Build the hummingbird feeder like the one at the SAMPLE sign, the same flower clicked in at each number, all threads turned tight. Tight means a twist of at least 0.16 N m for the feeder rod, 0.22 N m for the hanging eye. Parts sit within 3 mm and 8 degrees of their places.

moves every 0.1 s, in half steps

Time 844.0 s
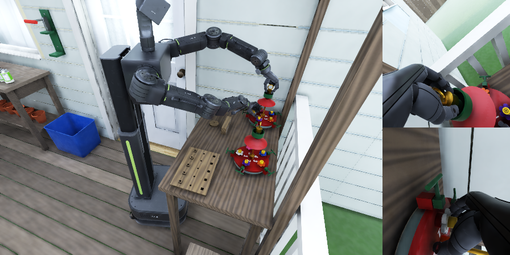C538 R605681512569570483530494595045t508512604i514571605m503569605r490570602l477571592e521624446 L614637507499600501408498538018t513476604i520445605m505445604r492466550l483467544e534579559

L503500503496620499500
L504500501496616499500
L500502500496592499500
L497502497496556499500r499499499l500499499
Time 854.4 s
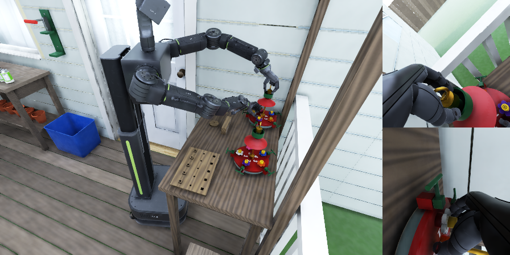C538 R605681512569570483529495595045t508512604i514571605m503569605r490570602l477571592e521624446 L614637508499600501405499532030t514482605i521440606m506440606r491465548l481465544e534579560

L500498498498372500500t499504500i499494500r500501505l500501503e509448426
L502498499500372498500l501502505e514480413
L502496499502372499500r500500502
L500498498502372499500i500501500r500500502l500500501
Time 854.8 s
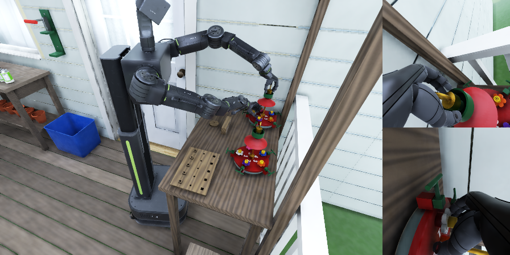C538 R605681512569570483529495595045t508512604i514571605m503569605r490570602l477571592e521624446 L615636508499600499411499455037t513485605i520436606m506437606r491466552l482467548e535574547

L499500498502378500500l500500502e512542365
L497500497502416500500r500500502
L495500495502458500500
Lr500500502
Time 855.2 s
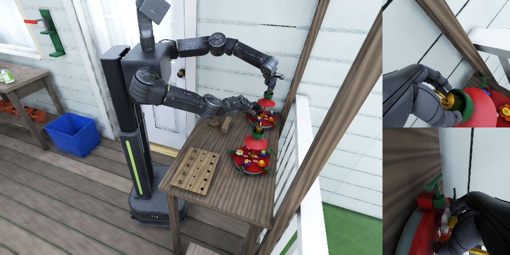C538 R605681512569570483529494595045t508513604i514571605m503569605r490570602l477571592e521624446 L615636508500600500441500420036t513485605i520437606m506437606r491466555l482467550e537579530

hold
hold
L500500500500498500500t500497500i500504500m500504500
L500500500500496500500t500491500i500506500m500506500
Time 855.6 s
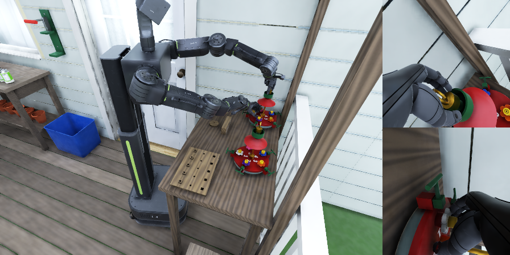C538 R605681512569570483529494595045t508512604i514571605m503569605r490570602l477571592e521624446 L615636508500600500442500419033t513484605i520439606m506439606r491466556l482467550e537579529

L498500500500496500500t499490500i500506500m500506500
L498500500500494500500t499495500i500506500m500506500
Lt499500500i500503500m500503500
L500500500500494500500t500496499i500502499m500502499r500500499
